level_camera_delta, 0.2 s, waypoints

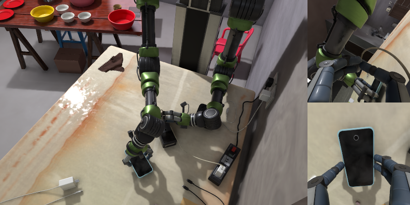R -59 936 416, 1 100 0, 87 0 50, 68, tips 0 -43 145, 12 43 147, -12 43 147. L 34 822 570, -96 -26 -4, -26 90 34, 0, tips 0 10 129, 12 -3 131, -12 -10 131. Base. Camera 1752, 1 78 62, 100 -1 0

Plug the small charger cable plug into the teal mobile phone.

R482498516500556500486t500517498i500484499m500484499 L500500500500500500501t500496498i500504497m500504498 B500500500
